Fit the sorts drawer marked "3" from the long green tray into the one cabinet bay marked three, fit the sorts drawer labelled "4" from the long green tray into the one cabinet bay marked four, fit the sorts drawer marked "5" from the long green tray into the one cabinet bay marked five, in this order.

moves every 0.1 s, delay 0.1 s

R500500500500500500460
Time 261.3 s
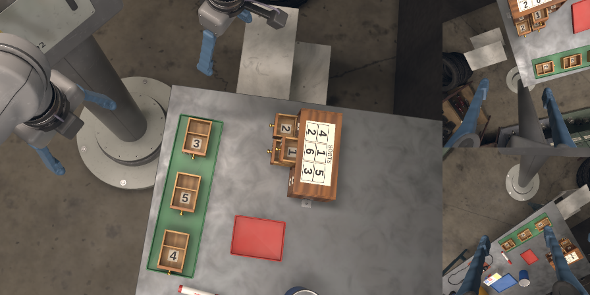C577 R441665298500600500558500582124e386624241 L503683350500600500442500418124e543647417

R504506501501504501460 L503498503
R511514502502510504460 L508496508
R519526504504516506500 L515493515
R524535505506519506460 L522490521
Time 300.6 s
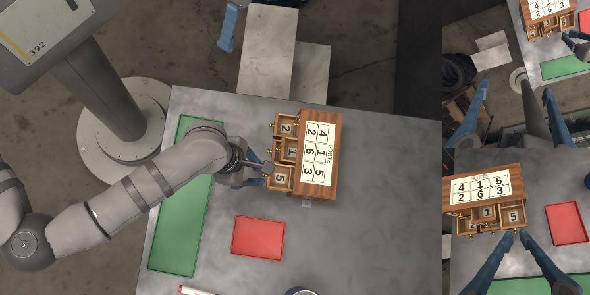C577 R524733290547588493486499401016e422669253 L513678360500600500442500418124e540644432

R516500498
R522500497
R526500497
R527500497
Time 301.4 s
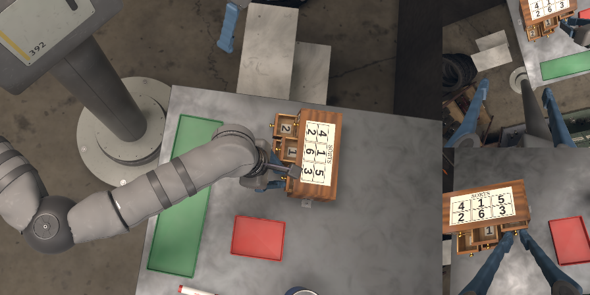C577 R538733289547588493486499401016e431670262 L513678360500600500442500418124e540644432

R508500499
hold
hold
hold
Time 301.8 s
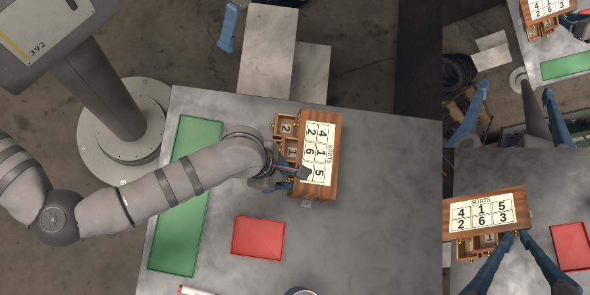C577 R541733288547588493486500401016e432670263 L513678360500600500442500418124e540644432

R491493501
R481485503
R466476504
R457471506
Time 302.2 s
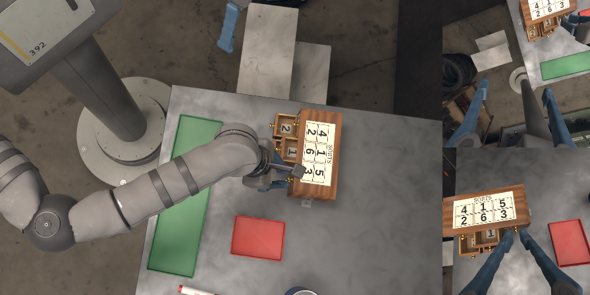C577 R537730289547588493486499401016e431669261 L513678360500600500442500418124e540644432

R454471506
R456473506501500500540
R464479505501500501540
R473484503500500501540
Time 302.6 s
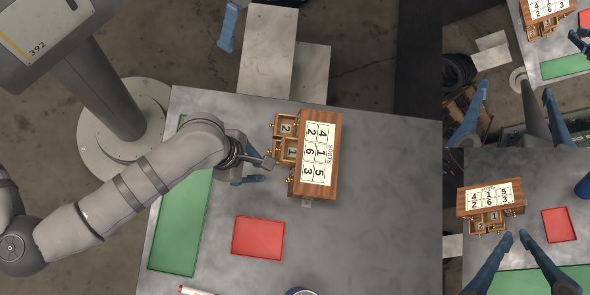C577 R522721291548587493486500401016e421662252 L513678360500600500442500418124e540644432

R483491502500500501540
R492495501500500501538
hold
hold
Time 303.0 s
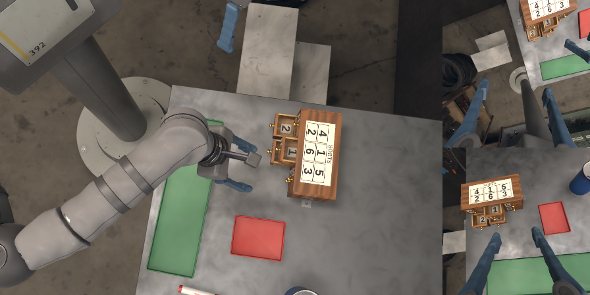C577 R516717292548588493486500401075e417659248 L513678360500600500442500418124e540644432

hold
hold
hold
hold
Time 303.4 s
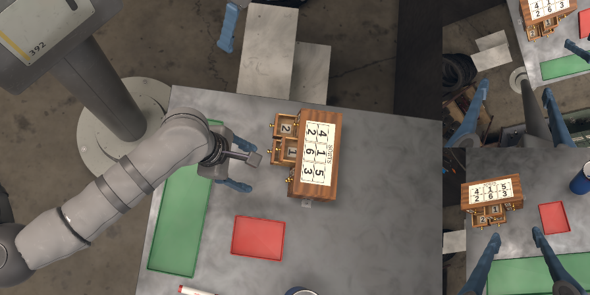C577 R516717292547588493486500401075e417659248 L513678360500600500442500418124e540644432

hold
hold
hold
hold
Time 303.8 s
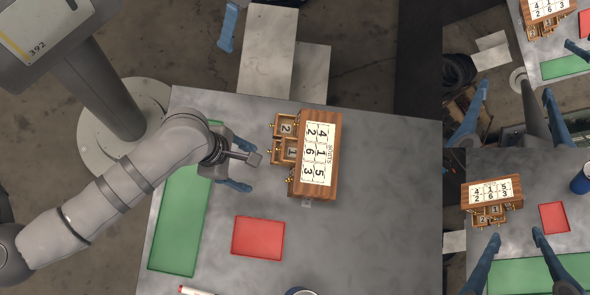C577 R516717292547588493486500401075e417659248 L513678360500600500442500418124e540644432

hold
hold
hold
hold
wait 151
done
